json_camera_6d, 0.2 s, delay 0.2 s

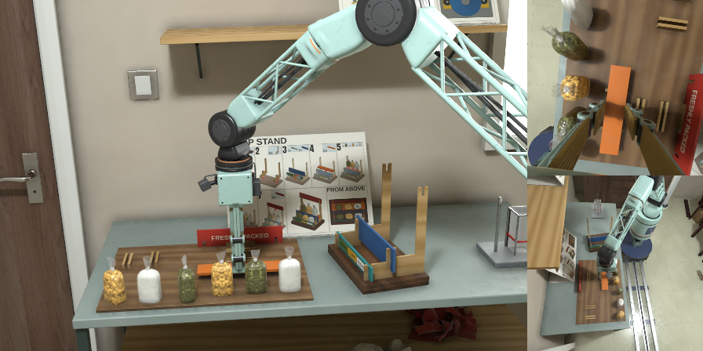R -63 208 1620, 3 95 31, -6 -30 95, 47. Base. Camera 743, -3 -95 -31
{"arm": {"position": [-0.063, 0.208, 1.620], "rotation": [-0.998, 0.047, -0.049, -0.061, -0.304, 0.951], "gripper": 0.047}, "base": [0.000, 0.000, 0.000]}

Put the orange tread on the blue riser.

{"arm": {"position": [-0.018, 0.155, 1.610], "rotation": [-0.990, -0.112, 0.081, 0.116, -0.351, 0.929], "gripper": 0.043}, "base": [0.000, 0.000, 0.000]}
